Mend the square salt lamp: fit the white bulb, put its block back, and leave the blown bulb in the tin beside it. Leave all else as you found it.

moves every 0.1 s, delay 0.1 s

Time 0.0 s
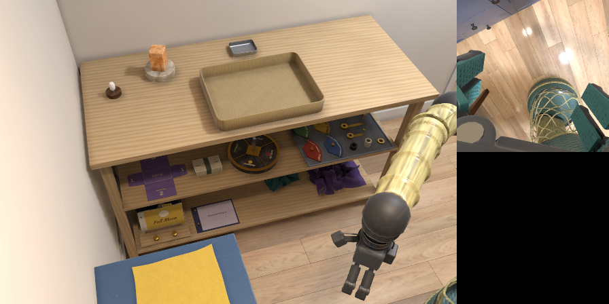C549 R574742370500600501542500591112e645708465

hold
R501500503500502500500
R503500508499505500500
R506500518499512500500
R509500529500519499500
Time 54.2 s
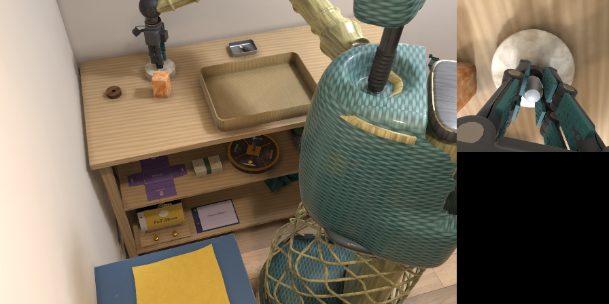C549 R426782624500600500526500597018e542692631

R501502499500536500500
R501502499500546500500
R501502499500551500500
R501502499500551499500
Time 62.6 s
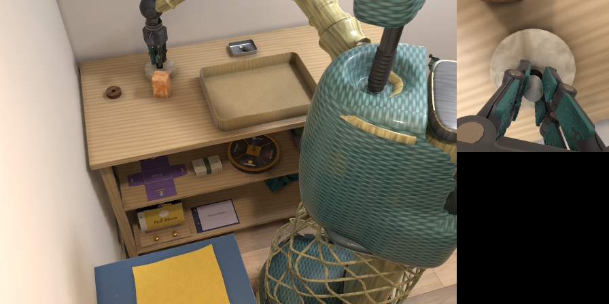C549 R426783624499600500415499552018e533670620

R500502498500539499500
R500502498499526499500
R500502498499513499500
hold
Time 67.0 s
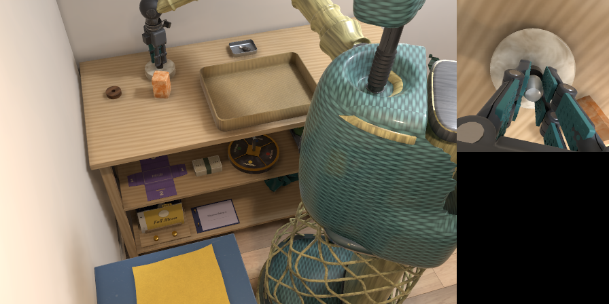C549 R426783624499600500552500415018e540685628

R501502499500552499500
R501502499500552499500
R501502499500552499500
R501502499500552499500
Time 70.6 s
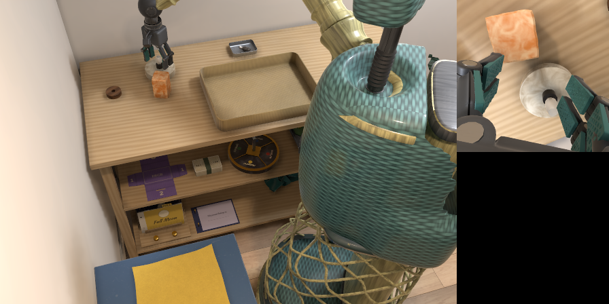C549 R430770604500600501413500549087e537658616

R505501475499477500500
R503501484500485500500
R501500492500493500500
hold
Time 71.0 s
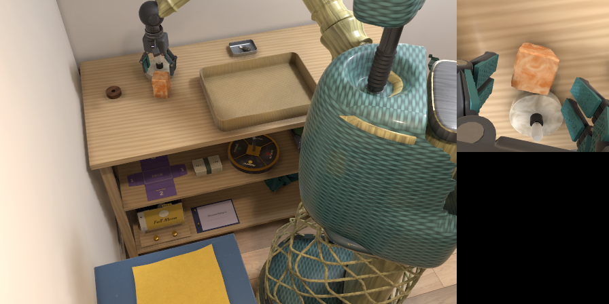C549 R432771593500600500401500515090e537659617

hold
hold
hold
R500504500500500500495
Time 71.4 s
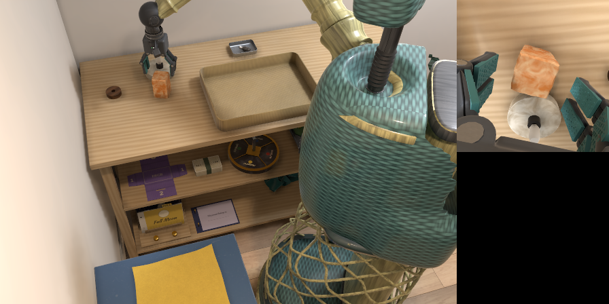C549 R432771592500600500401500514090e537659617

R499509500500500500488
R499518501
R499524501
R500527500
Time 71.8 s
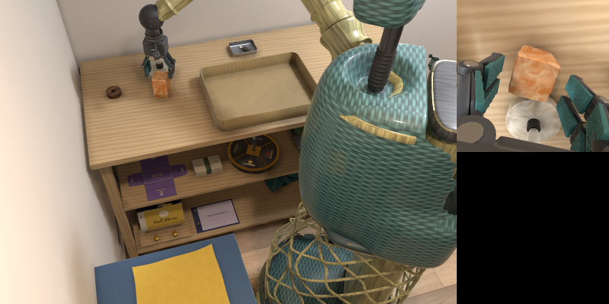C549 R432775592500600500401500514078e535661617

R500526499
R500520499
R500512500
R500505500
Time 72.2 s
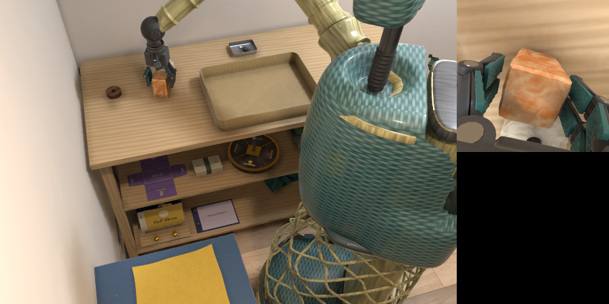C549 R432786592500600500401500514078e531665617

hold
hold
R501499499500500500473
hold
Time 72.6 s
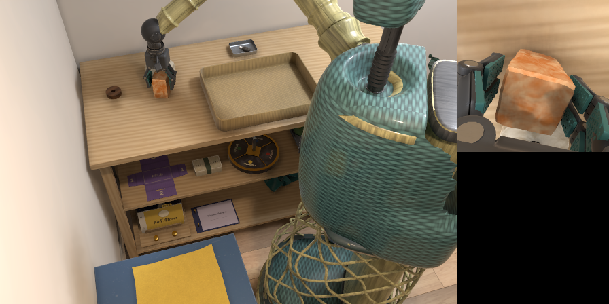C549 R432787592500600500401500514078e531666617

hold
hold
hold
hold
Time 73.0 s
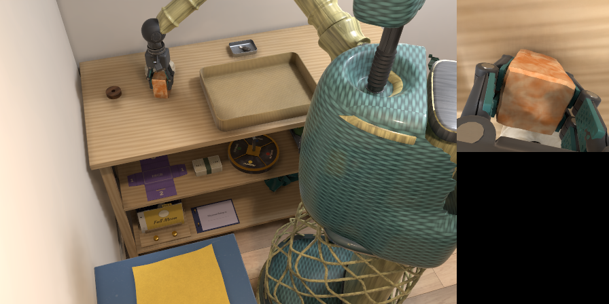C549 R432787592500600500401500514058e531666617

R500500500500500500493
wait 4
R500495499
R500489499
R499476499
R500466500
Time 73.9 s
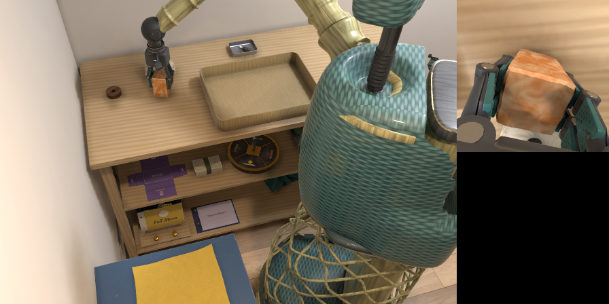C549 R432784593500600500401500514058e532665617

R499455502
R498451507
R496459521
R494473536
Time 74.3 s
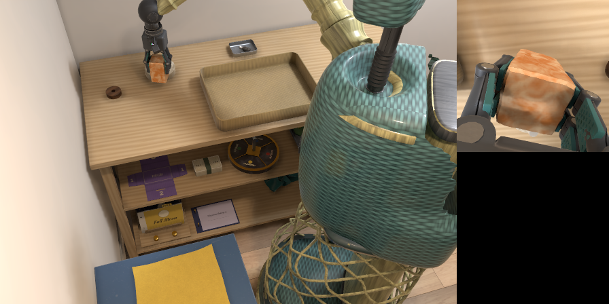C549 R431766595500600500401500514058e537658617

R492488546
R492497548
R493500542
R494498535
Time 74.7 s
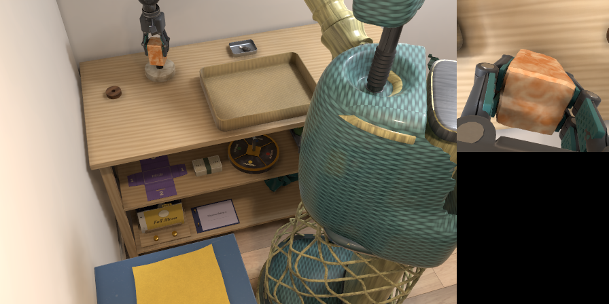C549 R428762615500600499401500514058e540661620

R496498523
R498498512
R499498505
hold
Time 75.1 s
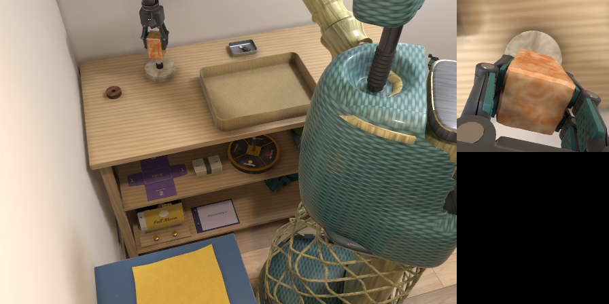C549 R426762623500600499401500514058e540664621

hold
R500497499
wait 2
R500503500
R500509502
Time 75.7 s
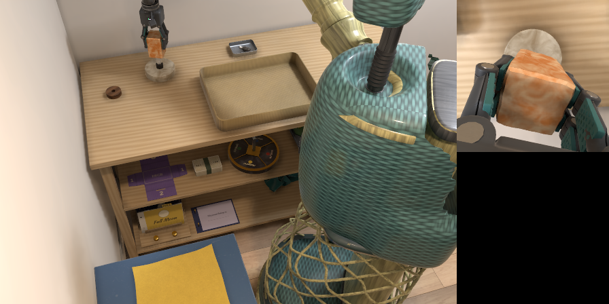C549 R426762624500600500401500514058e540664621

R500517502
R500522500
R500522499
R500518498
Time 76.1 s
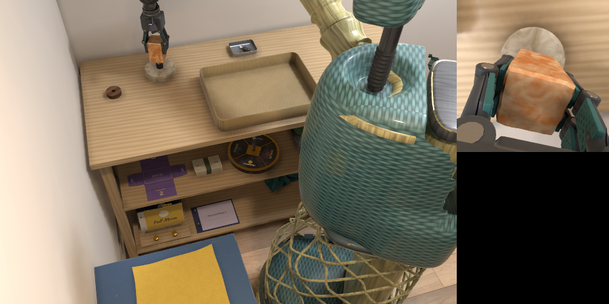C549 R426770625500600500401500514058e538668621

R501513499
R501510499
R501509499
R500507499
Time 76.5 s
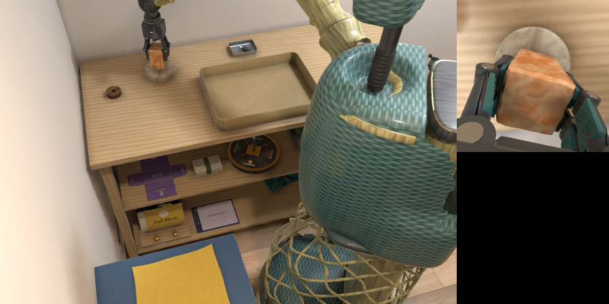C549 R426778625500600500401500514058e536671622

R500502499
hold
hold
R500502499500500500520
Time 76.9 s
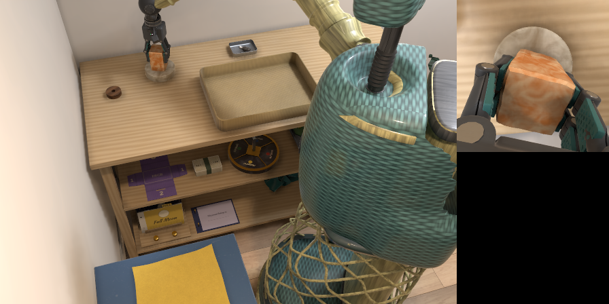C549 R426779625500600500401500514058e535671622

hold
hold
hold
R501497499500500500504
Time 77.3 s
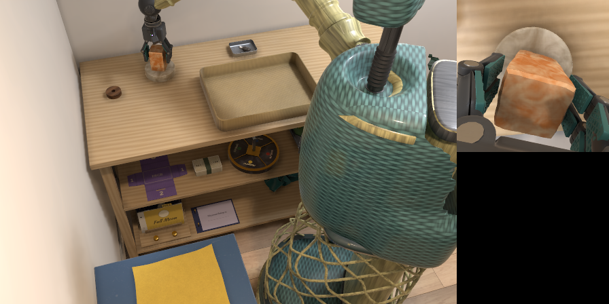C549 R426780625500600500401500513078e535672622

R500493499
R500485500500500500510
R500475500
R500465499500500500516
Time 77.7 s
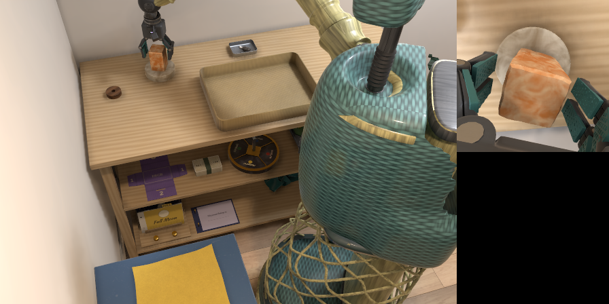C549 R426776625500600500401500513092e536671622

R501458498
R508458494500500500510
R521467486
R528477481
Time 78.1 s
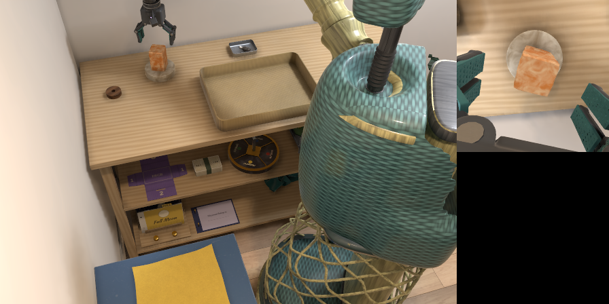C549 R429759623499600500401499513112e541663621

R528485481
R522491484
R514495489
R507497494
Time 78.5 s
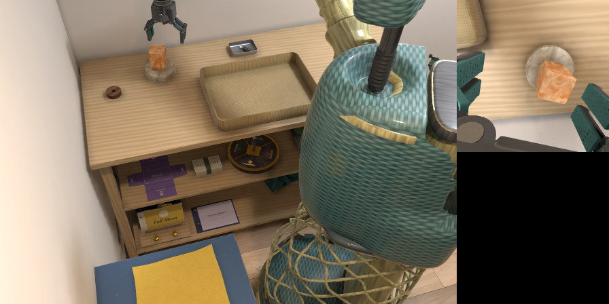C549 R439753616499600500401499514112e553658624

hold
R501500499
hold
hold
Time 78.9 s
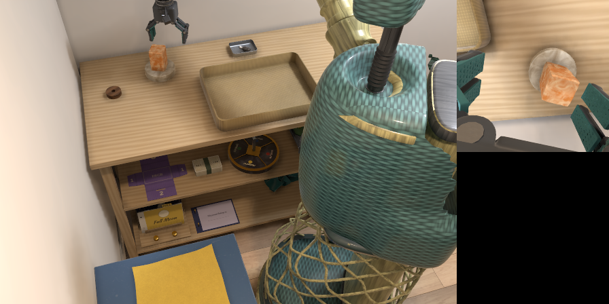C549 R441753615500600500401500514112e555657624

hold
hold
hold
hold
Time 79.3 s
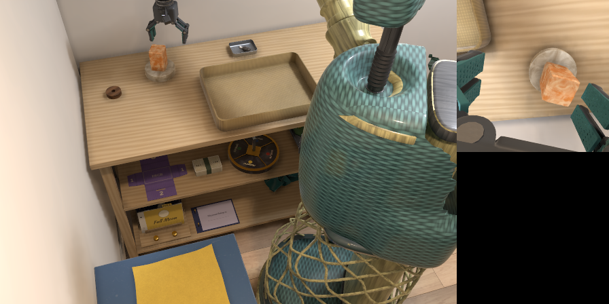C549 R441753615500600500401500514112e555657624

hold
hold
hold
hold
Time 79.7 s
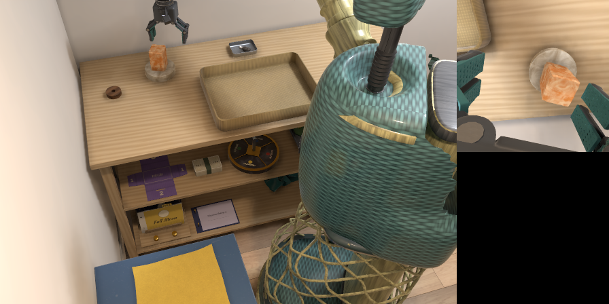C549 R441753615500600500401500514112e555657624

done
